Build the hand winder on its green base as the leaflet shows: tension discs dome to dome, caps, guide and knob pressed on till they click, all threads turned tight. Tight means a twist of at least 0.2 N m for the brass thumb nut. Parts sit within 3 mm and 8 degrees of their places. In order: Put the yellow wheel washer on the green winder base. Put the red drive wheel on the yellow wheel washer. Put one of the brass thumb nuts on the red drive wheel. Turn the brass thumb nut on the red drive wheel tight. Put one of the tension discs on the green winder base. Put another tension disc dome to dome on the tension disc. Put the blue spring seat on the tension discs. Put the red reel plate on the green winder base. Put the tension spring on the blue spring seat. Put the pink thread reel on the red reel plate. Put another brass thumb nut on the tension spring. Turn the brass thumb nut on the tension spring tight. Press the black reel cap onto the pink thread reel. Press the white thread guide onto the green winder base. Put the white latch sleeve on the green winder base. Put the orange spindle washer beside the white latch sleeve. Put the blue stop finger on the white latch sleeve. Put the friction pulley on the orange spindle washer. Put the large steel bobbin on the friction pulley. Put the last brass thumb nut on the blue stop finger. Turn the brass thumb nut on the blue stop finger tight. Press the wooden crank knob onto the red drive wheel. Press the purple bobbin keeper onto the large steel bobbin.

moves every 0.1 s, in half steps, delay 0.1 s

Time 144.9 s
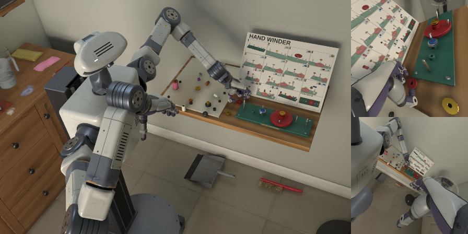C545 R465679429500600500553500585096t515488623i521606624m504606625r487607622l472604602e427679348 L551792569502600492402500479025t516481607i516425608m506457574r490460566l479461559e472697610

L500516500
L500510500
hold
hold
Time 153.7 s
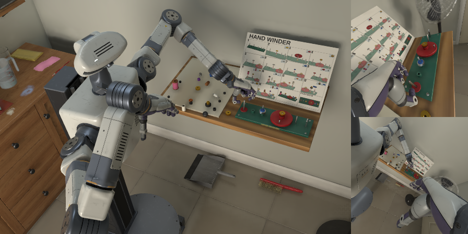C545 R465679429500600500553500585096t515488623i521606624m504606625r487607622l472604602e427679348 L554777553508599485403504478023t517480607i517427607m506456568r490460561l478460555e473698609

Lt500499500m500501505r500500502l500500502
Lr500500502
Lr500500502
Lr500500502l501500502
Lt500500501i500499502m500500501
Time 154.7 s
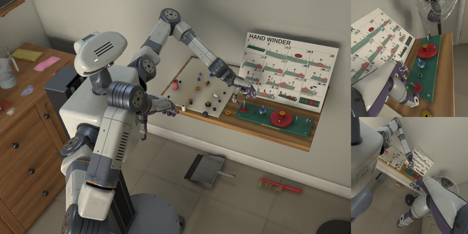C545 R465679429500600500553500585096t515488623i521606624m504606625r487607622l472604602e427679348 L554775553507599484402504478054t519494622i518406624m505444609r490460565l478460559e472697610

Lt498506500i503496500m502475502
Lt499503500m500491500
hold
hold
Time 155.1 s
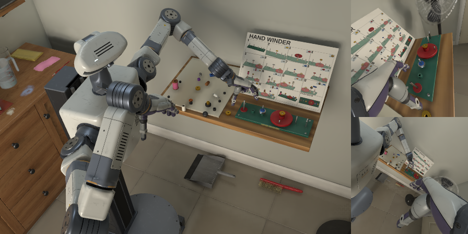C545 R465679429500600500553500585096t515488623i521606624m504606625r487607622l472604602e427679348 L554775553507599484402504478096t516511623i523394624m506395625r490460566l479461560e472697610

hold
Le496510503
hold
Le496518503
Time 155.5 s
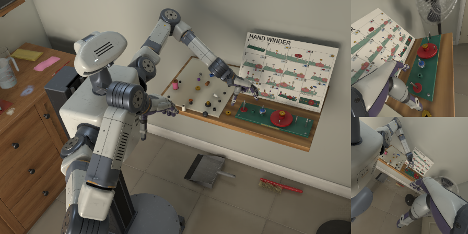C545 R465679429500600500553500585096t515488623i521606624m504606625r487607622l472604602e427679348 L554775553507599484402504478096t515512623i523395624m506394626r490460566l479461560e472698610

L500500500
Re500500500 Le494518504
hold
Re502500501 Le494516504
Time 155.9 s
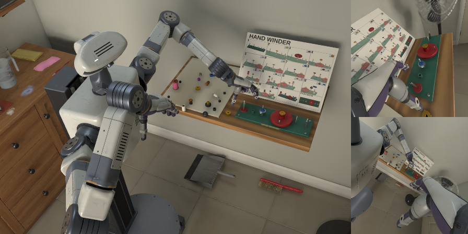C545 R465679429500600500553500585096t515488623i521606624m504606625r487607622l472604602e427679348 L554775553507599484403504478096t515512623i523395624m506394626r490460566l479461560e470700610

hold
Re500500500 Le495516502
hold
Re500500500 Le495516502
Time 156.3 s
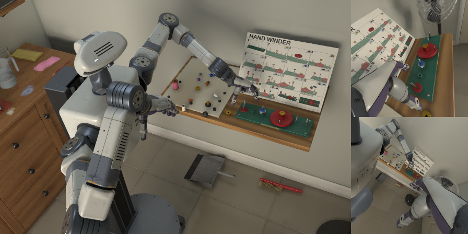C545 R465679429500600500553500585096t515488623i521606624m504606625r487607622l472604602e427679348 L554775553507599484402504478096t515512623i523395624m506394626r490460566l479461560e470703611

hold
Re500500500 Le495516502
hold
Re498500499 Le493518501
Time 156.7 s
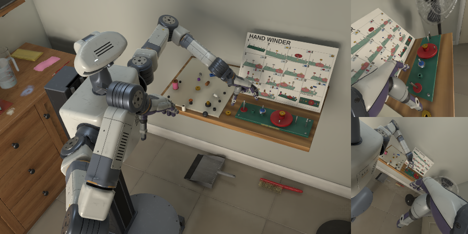C545 R465679429500600500553500585096t515488623i521606624m504606625r487607622l472604602e427679348 L554775553507599484402504478096t515512623i523395624m506394626r490460566l479461560e469706611

hold
hold
hold
hold
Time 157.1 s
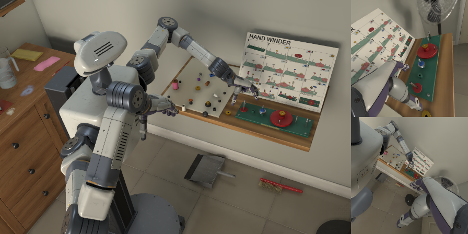C545 R465679429500600500553500585096t515488623i521606624m504606625r487607622l472604602e427679348 L554775553507599485402504478096t515512623i523395624m506394626r490460566l479461560e468708611

hold
L498494499
L498488499
L498476499
L496470503e485508504
L484474523500506500500e457516510
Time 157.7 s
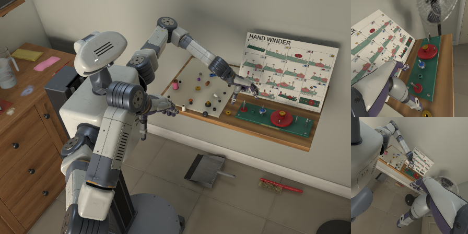C545 R465679429500600500553500585096t515488623i521606624m504606625r487607622l472604602e427679348 L554772553507599485403504478096t515512623i523395624m506394626r490460566l479461560e466708612

L468484549502514501500t500495501i500505501m500506499
L450498578505520503500t500489501i500512501m500512499
L439504595505524503500t500487501i500513501m500511500
L429512610505528503500t500487500i500511499m500513500e375504504
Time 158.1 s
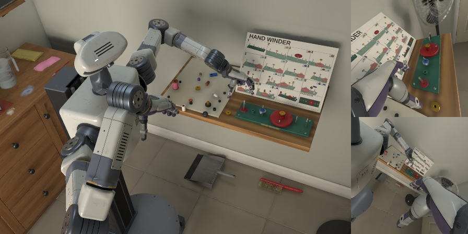C545 R465679429500600500553500585096t515488623i521606624m504606625r487607622l472604602e427679348 L549769561506599486401503486091t515507624i523401626m506400625r490460566l479461560e455711614

L423516618508532502500t500488500i500510500m500513501e377496496
L422520620508534502500t500487500i500511500m500512500e391490490
L422522620509536500500t500487500i500513500m500512500e404488485
L421526621509536500500t500489500i500511500m500512500e420506482
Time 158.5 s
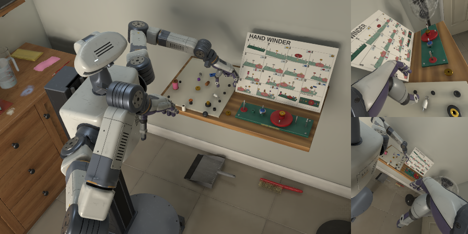C545 R465679429500600500553500585096t515488623i521606624m504606625r487607622l472604602e427679348 L534772583501599490400502506060t515491624i523415626m506416626r490460566l479461560e431710614

L422526620511536501500t500490500i500512500m500512500e429524480
L424526614509534500500t500491500i500511500m500511500e447538480
L426526611509532500500t500491500i500505500m500505500e460538482
L435524597507528499500t500497500i500504500m500504500
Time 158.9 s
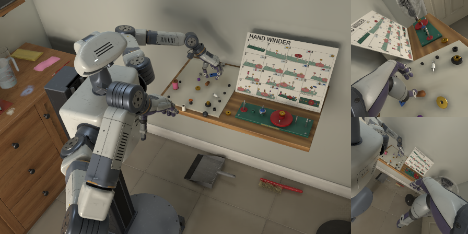C545 R465679429500600500553500585096t515488623i521606624m504606625r487607622l472604602e427679348 L518777607500600496404501529032t515478625i523431626m506430626r490460566l479461560e417714610

L444522584507524499500t500497500
L460514561504518500500t500497499i500504499m500503499r500500499l500500499
L474510538502512501500t499500500i500501500m500501500l500499500
L488504519502506501500t500499500r500499500
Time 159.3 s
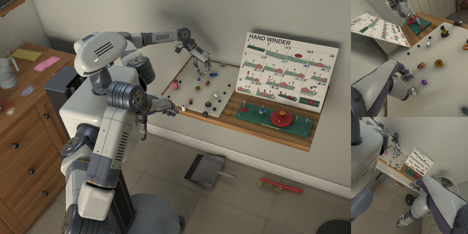C545 R465679429500600500553500585096t515488623i521606624m504606625r487607622l472604602e427679348 L507782625500600499411501545021t515472624i523436625m506435625r490460566l479461559e413720608

Lr500500501
hold
Ll500501500
hold
Lr500500499
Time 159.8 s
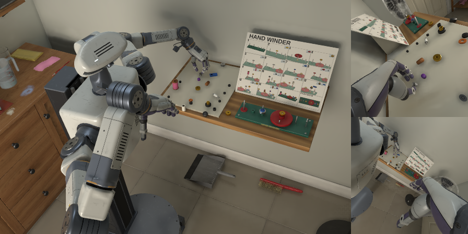C545 R465679429500600500553500585096t515488623i521606624m504606625r487607622l472604602e427679348 L506782627500600500412500547022t515472624i523435626m506435626r490460567l479461560e413720608

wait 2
L500510500
L501520503
L501524503
L502522501
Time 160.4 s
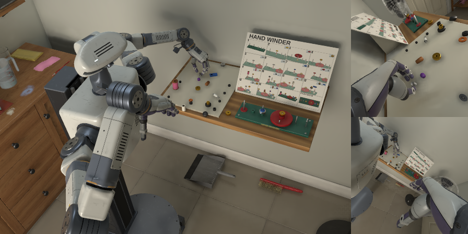C545 R465679429500600500553500585096t515488623i521606624m504606625r487607622l472604602e427679348 L506784627500600500412500547022t515472624i523435626m506435626r490460566l479461560e413721608

L500516500
L500510500
hold
hold
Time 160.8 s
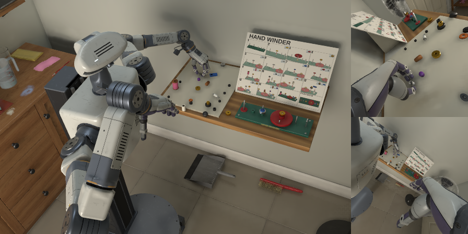C545 R465679429500600500553500585096t515488623i521606624m504606625r487607622l472604602e427679348 L506787627500600500412500547022t515472624i523435626m506435626r490460566l479461560e414722608

hold
Lt500495500i500506500m500505500
hold
Lt500495500i500506500m500506500
Lt500496500i500506500m500506500
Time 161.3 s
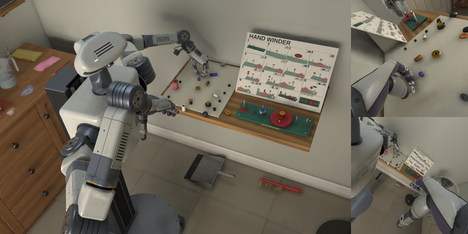C545 R465679429500600500553500585096t515488623i521606624m504606625r487607622l472604602e427679348 L506787627500600500412500547013t515468624i524440626m506439626r490460566l479461560e414722608

Lt500496500i500506500m500505500
Lt500496500i500507500m500506500
Lt500498499i500502499m500502499
Lt500493498i499503498m500503498r500500499l500499499
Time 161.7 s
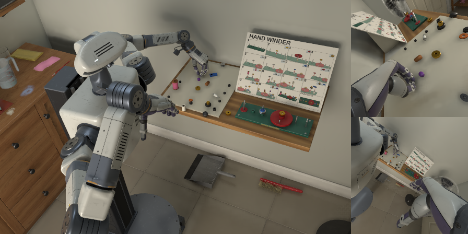C545 R465679429500600500553500585096t515488623i521606624m504606625r487607622l472604602e427679348 L506787627500600500412500547006t515466625i524445627m506444627r490460566l479461560e414722608

Lt501490496i499503498m500504497r500500497l501500497
hold
Lt500491497i499504499m500505498r500500497l501500497
Li499505498r500500497l501500497
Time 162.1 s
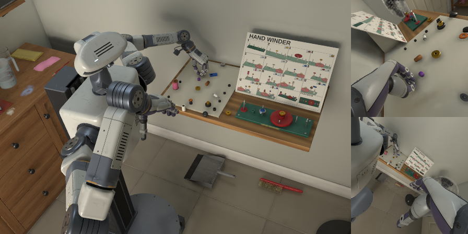C545 R465679429500600500553500585096t515488623i521606624m504606625r487607622l472604602e427679348 L506787627500600500412500547005t516464624i524445626m506444625r490460563l479461557e414722608

Lr500500497
Lr500500497l500500498
hold
L500498500r500499497l500499498
L500486500
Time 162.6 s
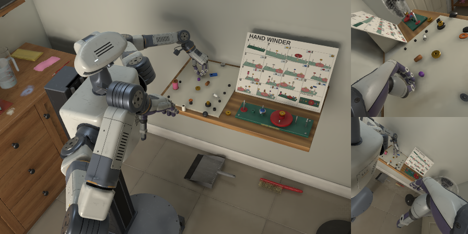C545 R465679429500600500553500585096t515488623i521606624m504606625r487607622l472604602e427679348 L506787627500600500412500547004t516464624i524445625m506444625r491460559l479461554e414722608

L502474496
L514466480r499499499l500499499
L531462460
L549460438498500499500
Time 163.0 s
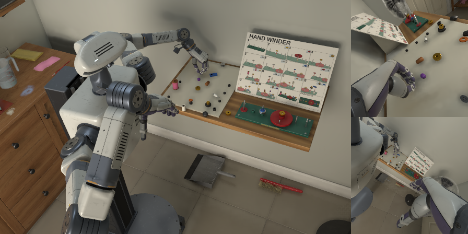C545 R465679429500600500553500585096t515488623i521606624m504606625r487607622l472604602e427679348 L506783626500600500412500547004t516464624i524445625m506444625r491459557l479460552e414720608

L562460422r500499499l500499499
L573462409
L582460400498500499500e555478519
L585464395r500498499e564478519
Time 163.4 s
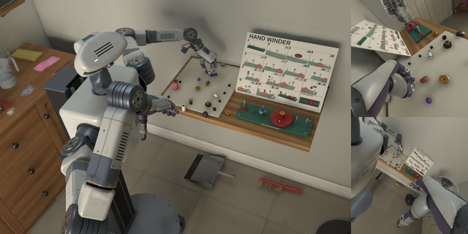C545 R465679429500600500553500585096t515488623i521606624m504606625r487607622l472604602e427679348 L518775611500600499412500547004t516464624i524445625m506444625r490458556l478458551e419715611

L590464389e580482518
L590468384499500497500
L591472387
L588478388496500498500
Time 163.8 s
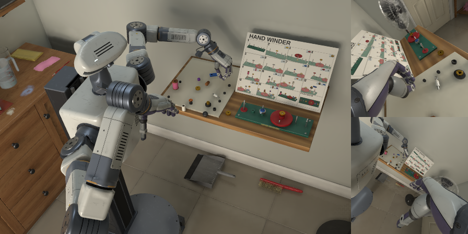C545 R465679429500600500553500585096t515488623i521606624m504606625r487607622l472604602e427679348 L535768590501600499412501547004t516464624i524445625m506444625r490457556l478458551e434711614

L590480389
L590486389499500497500
L589490390
L582500396
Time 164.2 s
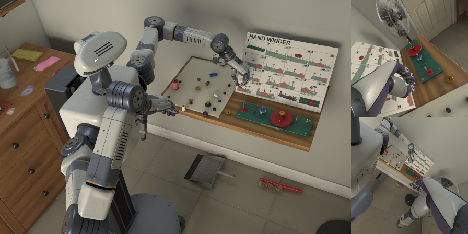C545 R465679429500600500553500585096t515488623i521606624m504606625r487607622l472604602e427679348 L553764568501600498412502547004t516464624i524445625m506444625r490457556l478458551e457707614

L577504405499500497500
L565514421
L553520435
L536526455501500498500
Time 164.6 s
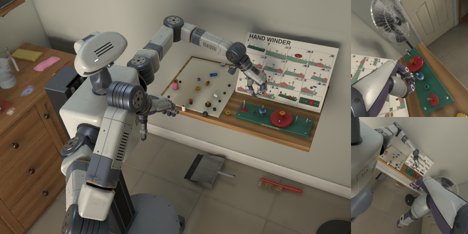C545 R465679429500600500553500585096t515488623i521606624m504606625r487607622l472604602e427679348 L568765548502600497412503547004t516464624i524445625m506444625r490457556l478458551e478706607

L522526473
L510516489
L504506497
L500500500501500498500
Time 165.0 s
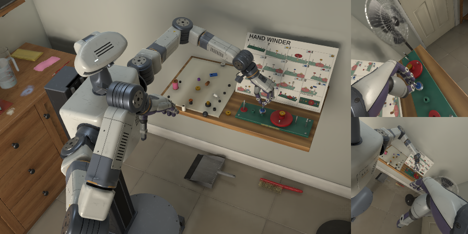C545 R465679429500600500553500585096t515488623i521606624m504606625r487607622l472604602e427679348 L574770542503600498412504547004t516464624i524445625m506444625r490457556l478458551e486706603

hold
hold
hold
L499502502494500504500
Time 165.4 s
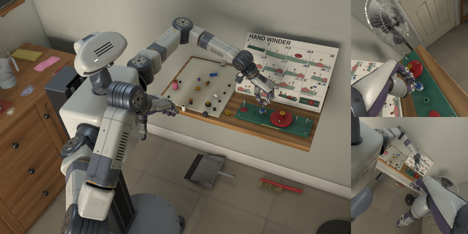C545 R465679429500600500553500585096t515488623i521606624m504606625r487607622l472604602e427679348 L574770542504600498412504547004t516464624i524445625m506444625r490457556l478458551e486706603

L503502504485500508500
L504504504482498509500
L504504502488500505500
L500506500
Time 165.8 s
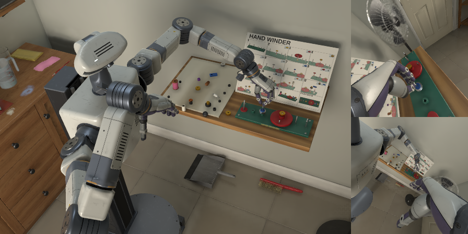C545 R465679429500600500553500585096t515488623i521606624m504606625r487607622l472604602e427679348 L574770542499599490411504546004t516464624i524445625m506444625r490457556l478458551e486706603

L501506498
L500508500
L500508500
L500510500
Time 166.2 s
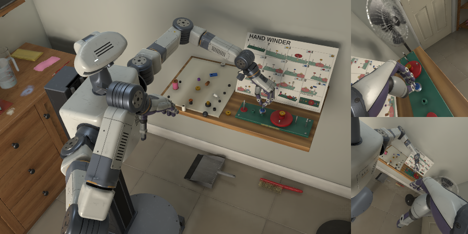C545 R465679429500600500553500585096t515488623i521606624m504606625r487607622l472604602e427679348 L574771542499599489412504547004t516464624i524445625m506444625r490457556l478458551e486706603

L500510500
L500512500
L500512500
L500514500
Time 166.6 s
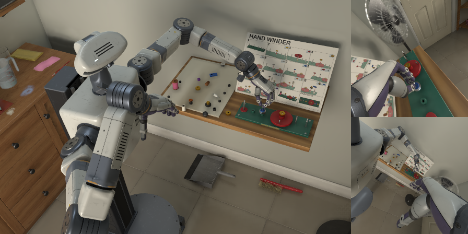C545 R465679429500600500553500585096t515488623i521606624m504606625r487607622l472604602e427679348 L574773542499599489412504547004t516464624i524445625m506444625r490457556l478458551e487707603

L500512500
L499512502
L499512502
L500514500
